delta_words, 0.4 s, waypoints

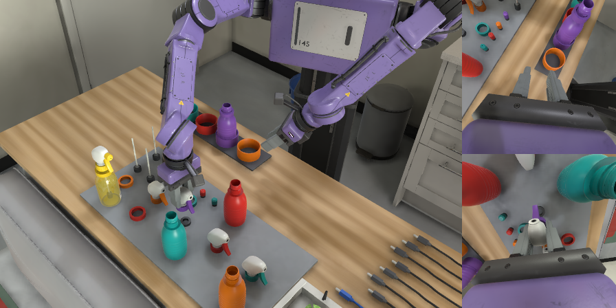R -118 856 788, -1 100 -1, -71 -1 -70, 28. L 110 816 961, -58 77 27, 43 0 90, 34. Base. Camera 945, 0 67 74, 100 0 0

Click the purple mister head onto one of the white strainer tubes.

R left 45 up 109 away 81 cw 12 close 28 L right 0 tipaway 0 B500500500
